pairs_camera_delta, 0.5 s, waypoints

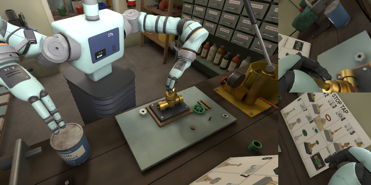R -196 46 315, 2 75 66, 77 41 -49, 81, tips 13 -10 103, 18 89 104, 3 90 105. L 134 -20 590, 3 74 67, 57 -56 60, 27, tips 14 -20 105, 20 -59 105, 6 -59 105. Base. Camera 533, -2 -75 -66

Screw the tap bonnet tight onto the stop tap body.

R: position x=+0 y=+1 z=+0 | L: position x=-2 y=+0 z=+0 rotation rx=-1.7 ry=-42.2 rz=-37.0 grip=+1 thumb thumb_x=+0 thumb_y=+0 thumb_z=+0 index index_x=+0 index_y=+0 index_z=+0 middle middle_x=+0 middle_y=+0 middle_z=+0 | base forward=+0 left=+0 turn_left=+0.0
